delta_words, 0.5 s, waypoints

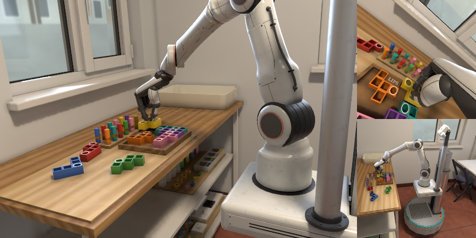R -139 343 1251, 0 100 1, -87 -1 49, 0, tips 22 54 176, 24 77 178, 9 64 89, -15 61 79, -31 59 72. Base. Camera 426, -1 27 96, 100 5 0

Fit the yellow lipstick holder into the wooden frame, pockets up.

R right 2 down 21 near 2 tipaway 0t502512496i502488496m500500500r500501500l501500500 B500500500
